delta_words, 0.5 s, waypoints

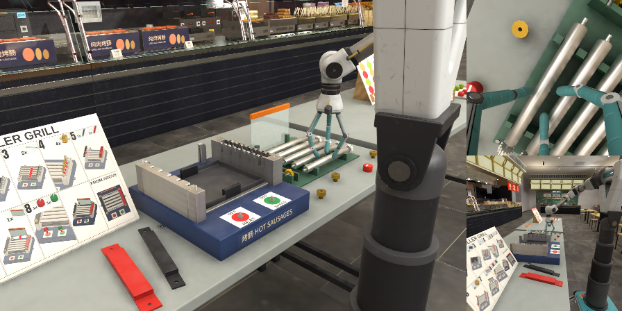R 298 498 1260, 0 100 0, -70 0 71, 45, tips 0 -29 199, 25 14 199, -25 14 200. Base. Camera 1326, -1 37 93, 100 2 0

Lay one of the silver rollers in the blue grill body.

R down 13 ccw 1 open 1t500501500i500500500m501499500 B500500500
